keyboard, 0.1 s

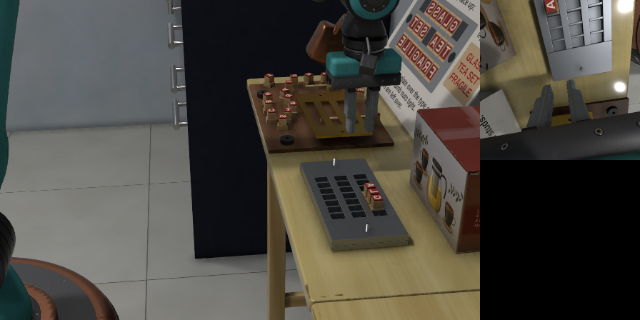R 188 515 1115, 0 100 -1, -99 0 -15, 21. Camera 606, -1 46 89, 100 2 0

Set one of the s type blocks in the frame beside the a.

> a1 r2 w28 q1
